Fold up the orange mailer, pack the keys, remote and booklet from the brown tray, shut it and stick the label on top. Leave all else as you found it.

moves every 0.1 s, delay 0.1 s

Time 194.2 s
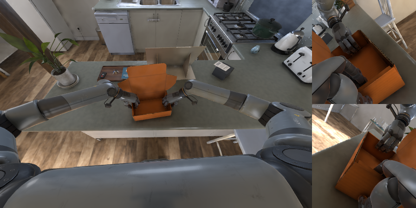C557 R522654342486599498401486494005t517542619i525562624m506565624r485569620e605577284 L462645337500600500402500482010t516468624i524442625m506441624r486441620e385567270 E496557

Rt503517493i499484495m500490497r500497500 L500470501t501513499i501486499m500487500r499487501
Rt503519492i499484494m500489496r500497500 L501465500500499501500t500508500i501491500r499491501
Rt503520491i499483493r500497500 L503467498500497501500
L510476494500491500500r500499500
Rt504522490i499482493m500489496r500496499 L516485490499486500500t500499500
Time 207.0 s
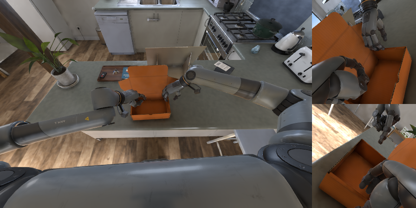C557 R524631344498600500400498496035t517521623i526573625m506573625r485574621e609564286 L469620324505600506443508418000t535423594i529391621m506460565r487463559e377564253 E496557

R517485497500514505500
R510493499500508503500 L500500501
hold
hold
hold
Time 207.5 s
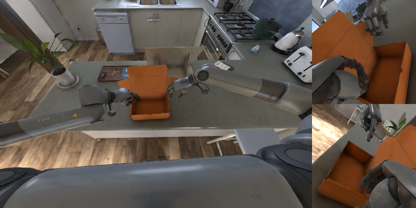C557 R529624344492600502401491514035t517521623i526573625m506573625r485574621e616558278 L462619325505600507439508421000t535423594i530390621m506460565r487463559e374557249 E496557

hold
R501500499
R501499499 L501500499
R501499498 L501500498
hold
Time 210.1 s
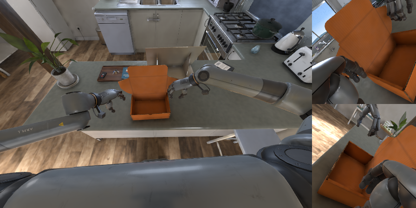C557 R530624343492600502401492514035t517521623i526573625m506573625r485574621e617558278 L443620325505599512460513409067t517493624i528410625m506408625r483408621e372546236 E496557

L458507521503485500500t500494500i499512500m500512500r501512500e499497495
L466507534502488500500t500498500i499510500m500512500r501512500
L476507544501492500500t500498500i500505500m500505500r500505500
L484508549501494500500i500505500m500505500r500505500
L489507550501496500500t500497500
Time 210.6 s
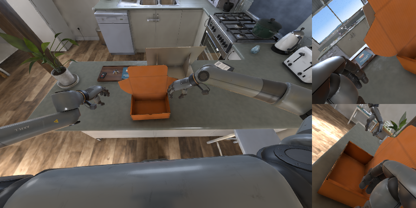C557 R530624343492600502401492514035t517521623i526573625m506573625r485574621e616558278 L421623339503598517484517403040t517482624i526425625m506425625r485425621e372548236 E496557

L490507550501497501500t500493498i500506499m500504499
L490506550501496501500t500499500i500501500m500501500
L490506550501496500500
L490507551501497500500e516518537
L490507551502497501500t500501500e519516537
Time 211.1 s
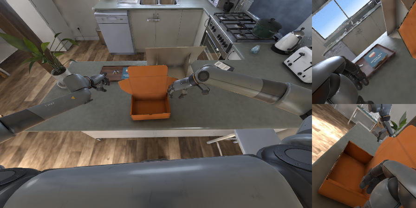C557 R529624343492600502401492514035t517521623i526573625m506573625r485574621e616558278 L415627366502598518492518402033t517478624i526429625m506428625r485428621e377564253 E496557

L490507551502496501500e522514538
L490507550501496500500
L490506550501496500500
L490507550502496501500
L492515541
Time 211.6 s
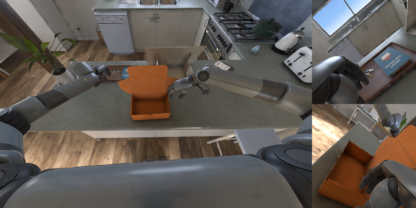C557 R530624343492600502401492514035t517521623i526573625m506573625r485574621e617558278 L409632394501598519499519402034t517479624i526428625m506428625r485428621e389570275 E496557

L495523529501498501500
L497528516
L499529505
L500520500
hold
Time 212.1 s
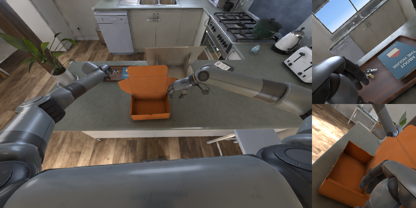C557 R529624343492600501401492514035t517521623i526573625m506573625r485574621e616557278 L406644407500598520502520402034t517479624i526428625m506428625r485428621e406575288 E496557

hold
hold
hold
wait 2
L499500501
hold
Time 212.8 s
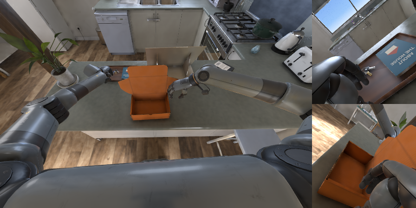C557 R530624343492600501401492514035t517521623i526573625m506573625r485574621e616558278 L406646407499598520502520402034t517479624i526428625m506428625r485428621e407576288 E496557

hold
hold
L498508497
L497515494
L497517494
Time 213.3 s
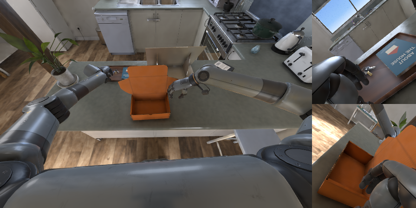C557 R529624343492600501401492514035t517521623i526573625m506573625r485574621e616558278 L405647407499598521502521402034t517479624i526428625m506428625r485428621e408577289 E496557

L498514497
L499513499
L500511500
L501506500
hold
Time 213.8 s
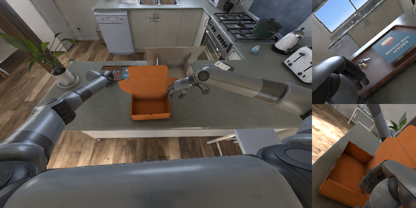C557 R530624343492600502401492514035t517521623i526573625m506573625r485574621e616558278 L404655406500598521502521402034t517479624i526428625m506428625r485428621e412580289 E496557

hold
hold
L500502501t500496500i499506500m500505500r500505500
L500501501
Li499506500m500505500r500506500
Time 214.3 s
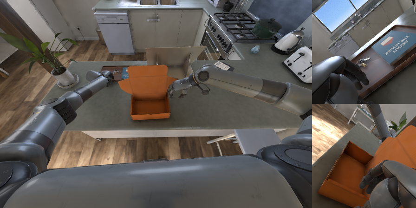C557 R530624343492600502401492514035t517521623i526573625m506573625r485574621e616558278 L404655406499598520502520402032t517478623i526429625m506429625r485429621e412580290 E496557

Lt500496500i499507500m500505500r500506500
Li499506500m500505500r500506500
Lt500497500i499507499m500505499r501506500
Lt500496500i500502499m500506500r501506500
Lt500496500m500505500r501506500
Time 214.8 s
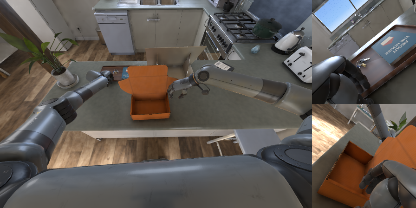C557 R530624343492600501401492514035t517521623i526573625m506573625r485574621e616558278 L404655406499598520502520402018t517472623i525438625m506437625r486438621e412580290 E496557

Lt500496500i500499500m500505500r501506500
Lt500496500m500499500r500501499
Lt500496500
Lt500496500m500498500
Lt500496500
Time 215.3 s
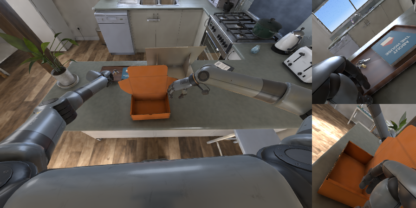C557 R530624343492600501401492514035t517521623i526573625m506573625r485574621e616558278 L404655406499598520502520402010t517466623i525438625m506440625r487443621e412580290 E496557

Lt500496500
Lt500496500r500499500
Lt500496500
Lt500500499i500502500m500501500
L499499497t501491497i499507498m500504499
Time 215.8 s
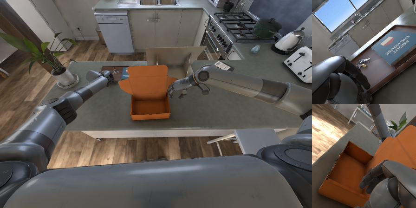C557 R530624343492600501401492514035t517521623i526573625m506573625r485574621e616558278 L404655406499598520502520402005t517461624i525438625m506439625r486442621e412580290 E496557

L494500487t502483493i499511496m500506497r500501500
L488501476t502479491i499513495m500507497r500502499
L485502469t502485493i499511496m500507497
L484503466t501494497i499507498m500503499r500501500e468502468
L485504468t502493497m500503499e472499470
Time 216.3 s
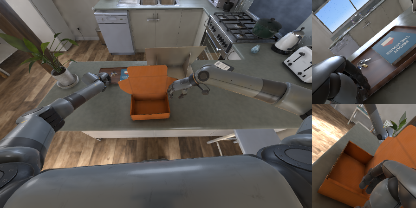C557 R529624343492600501401491514035t517521623i526573625m506573625r485574621e616558278 L400654398499598521502521402000t517451620i524443624m506443623r487443620e401582280 E496557

L486504469i499508497m500503499
L486504469t502491496m500504499r500501500
L485504468t502490495i499509496
L485504468t502489494m500504498r500502500
L485504468t503488494i499510496m500504498
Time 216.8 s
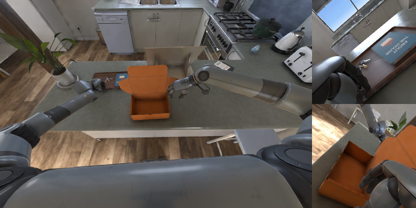C557 R529624343492600501401491514035t517521623i526573625m506573625r485574621e616558278 L393654381499598521502521402000t517451620i524443624m506443624r487444620e388581264 E496557

L485504468
L486504468t503489495r500502499
L488504468
L489504468
L490504467
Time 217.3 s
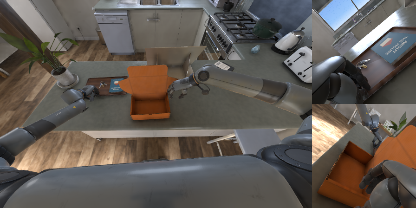C557 R529624343492600501401492514035t517521623i526573625m506573625r485574621e616558278 L386654365499598521502521402000t517451620i524443623m506443623r487446620e380578248 E496557

L492504466499499499500
L494504465
L495504465
L496504465
L497504466
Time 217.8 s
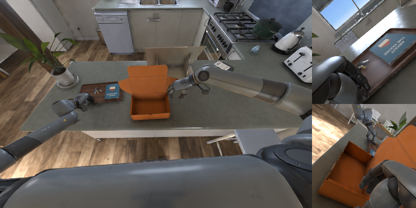C557 R529624343492600501401492514035t517521623i526573625m506573625r485574621e616558278 L382654347499598521503521402000t517451620i524443623m506443623r487447619e377575232 E496557

L497504466
L497504466
L497504465
L497504465
L497504466
